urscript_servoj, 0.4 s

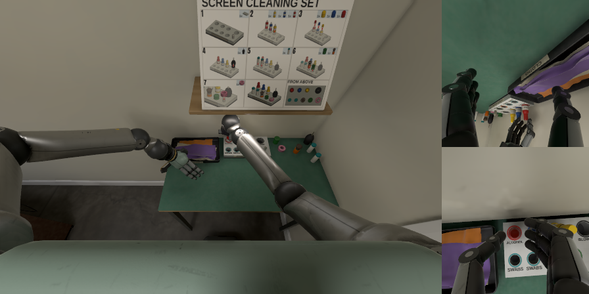R joints 32 0 -34 69 3 -71 120, 709 -48 107, 50 -4 -86, 0 -100 4, 32, tips 0 -26 145, 23 24 146, 0 24 147, -23 24 147. L joints 76 49 -112 104 -33 -11 -13, 517 150 94, 23 -39 -89, 85 52 -1, 126, tips 0 75 145, 23 -74 147, 0 -74 147, -23 -74 147. Torso joints 867. Base. Head 0 54. Camera 129 2 783, 58 0 -81, 0 -100 0
servoj([0.5546, -0.0010, -0.5918, 1.2079, 0.0570, -1.2478, 2.0929]) # right
rq_move(190) # right
set_thumb([0.000, -0.026, 0.145]) # right
set_index([0.023, 0.024, 0.146]) # right
set_middle([0.000, 0.024, 0.147]) # right
set_ring([-0.023, 0.024, 0.147]) # right
servoj([1.3334, 0.8557, -1.9566, 1.8117, -0.5682, -0.1948, -0.2263]) # left
rq_move(0) # left
set_thumb([0.000, 0.075, 0.145]) # left
set_index([0.023, -0.074, 0.147]) # left
set_middle([0.000, -0.074, 0.147]) # left
set_ring([-0.023, -0.074, 0.147]) # left
set_torso([0.867])
set_base([0.000, 0.000, 0.0000])
set_head([0.0013, 0.9482])

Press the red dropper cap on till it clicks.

servoj([0.5283, 0.0408, -0.5431, 1.2754, -0.0078, -1.2720, 2.1063]) # right
set_thumb([0.000, -0.025, 0.145]) # right
set_middle([0.000, 0.025, 0.147]) # right
servoj([1.3326, 0.8554, -1.9568, 1.8106, -0.5673, -0.1945, -0.2271]) # left
set_middle([0.000, -0.073, 0.147]) # left
set_base([0.000, 0.000, -0.0002])
